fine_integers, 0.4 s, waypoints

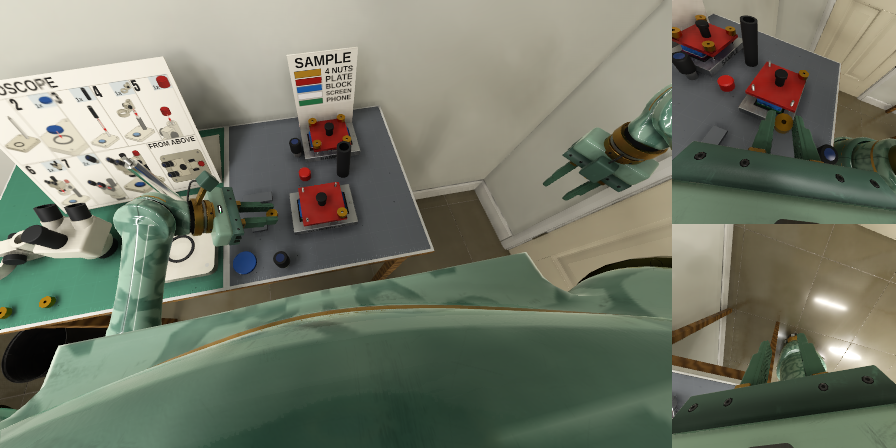R 301 -553 139, 1 0 -100, -87 -49 -1, 37. L 376 92 107, 17 -81 -56, -98 -20 0, 24. Base. Camera 122 -11 574, 39 -8 -92, -19 -98 0
30113,-55297,13869,-27049,15877,-211,3679,37611,9165,10677,18172,-14837,9715,2422,0,0,0

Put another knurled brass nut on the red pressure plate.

30105,-55305,13880,-27042,15874,-211,3679,44419,2839,9855,16626,-16085,8935,0,3,-13,-1
